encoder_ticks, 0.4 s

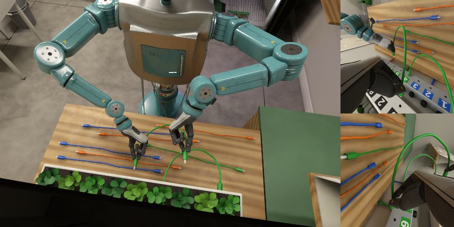R joints 102 30 -122 104 7 -26 32, 573 -43 129, 76 -1 -65, 0 100 -1, 0, tips 16 36 125, 17 53 126, 7 45 64. L joints 121 40 -107 114 71 -56 -35, 557 142 294, 76 33 -56, 0 87 50, 0, tips 15 -36 125, 17 -54 126, 6 -45 64. Torso joints 305. Base. Camera 764 95 975, -44 -3 -90, -14 99 3
3204,2386,658,3230,2123,1757,2409,0,16,36,125,17,53,126,7,45,64,3430,2503,830,3341,2857,1409,1645,0,15,-36,125,17,-54,126,6,-45,64,305,0,0,2048

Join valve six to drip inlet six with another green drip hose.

3199,2316,652,3029,2185,1896,2378,0,16,48,121,19,42,122,7,45,64,3390,2446,828,3170,2902,1461,1527,0,16,-52,120,19,-38,120,6,-45,63,305,0,0,2048
